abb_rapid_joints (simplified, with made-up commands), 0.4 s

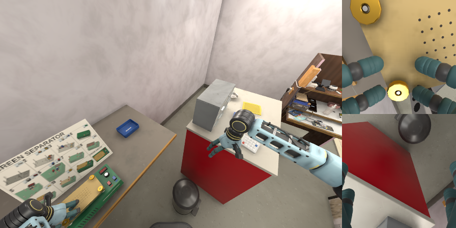R joints 47 61 -56 116 70 -94 -42, 418 -257 255, 0 0 -100, 0 100 0, 112, tips 19 -66 131, 19 66 131, -19 66 131, -19 -66 131. L joints -19 -12 55 119 11 -94 72, 191 461 93, 7 5 -100, 58 -81 0, 29, tips 19 22 109, 19 -22 109, -19 -22 109, -19 22 109. Torso joints 920. Base. Head 0 43. Camera 135 -1 776, 73 0 -68, 0 -100 0
T_ROB_R: MoveAbsJ [46.8,61.0,-55.8,115.6,70.2,-93.8,-42.3], v10, fine, tool0;
T_ROB_R: g_MoveTo 111.7;
T_ROB_R: Set_thumb [18.6,-65.9,131.1];
T_ROB_R: Set_index [18.6,65.8,131.2];
T_ROB_R: Set_middle [-18.6,65.8,131.2];
T_ROB_R: Set_ring [-18.6,-65.8,131.2];
T_ROB_L: MoveAbsJ [-19.0,-11.8,54.6,119.2,10.8,-93.9,72.0], v10, fine, tool0;
T_ROB_L: g_MoveTo 28.5;
T_ROB_L: Set_thumb [18.6,22.4,108.8];
T_ROB_L: Set_index [18.6,-22.3,109.2];
T_ROB_L: Set_middle [-18.6,-22.4,108.9];
T_ROB_L: Set_ring [-18.6,22.5,109.2];
Set_torso [920.5];
Set_base [0.0,0.0,0.0];
Set_head [0.0,43.0];

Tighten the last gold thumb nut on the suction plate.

T_ROB_R: MoveAbsJ [46.8,61.0,-55.7,115.6,70.3,-93.9,-42.3], v10, fine, tool0;
T_ROB_R: Set_thumb [18.6,-65.8,131.2];
T_ROB_R: Set_index [18.6,65.7,131.2];
T_ROB_R: Set_middle [-18.6,65.7,131.2];
T_ROB_R: Set_ring [-18.6,-65.7,131.2];
T_ROB_L: MoveAbsJ [-16.2,-13.9,56.8,119.4,4.2,-94.1,112.5], v40, fine, tool0;
T_ROB_L: g_MoveTo 28.2;
T_ROB_L: Set_thumb [18.6,22.1,108.7];
T_ROB_L: Set_index [18.6,-22.2,109.1];
T_ROB_L: Set_middle [-18.6,-23.2,108.6];
T_ROB_L: Set_ring [-18.6,23.0,108.7];
